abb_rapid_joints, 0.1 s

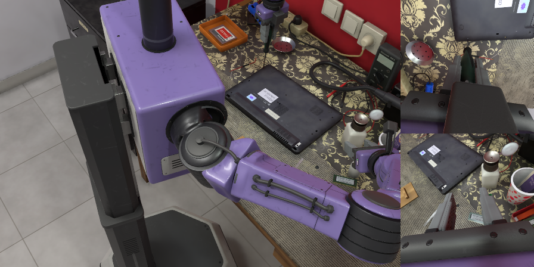R joints 112 57 37 103 4 -35 87, 512 -169 177, 20 79 -58, 97 -24 0, 42. L joints 79 67 90 101 54 98 103, 498 337 162, 0 0 -100, -99 -14 0, 23. Torso joints 784. Base. Camera -107 -685 1096, 21 59 -78, 94 -34 -1
T_ROB_R: MoveAbsJ [111.8,57.3,37.2,102.9,3.7,-35.4,87.2], vmax, fine, tool0;
T_ROB_R: g_MoveTo 41.6;
T_ROB_L: MoveAbsJ [79.3,66.7,90.5,100.8,54.1,98.4,102.6], vmax, fine, tool0;
T_ROB_L: g_MoveTo 23.2;
Set_torso [784.3];
Set_base [0.0,0.0,0.0];

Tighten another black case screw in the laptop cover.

T_ROB_R: MoveAbsJ [111.5,57.3,37.3,102.7,3.8,-35.4,87.0], vmax, fine, tool0;
T_ROB_L: MoveAbsJ [74.6,66.7,95.8,101.0,51.7,100.2,143.9], vmax, fine, tool0;
T_ROB_L: g_MoveTo 0.0;
Set_torso [785.4];
Set_base [0.1,0.0,0.0];
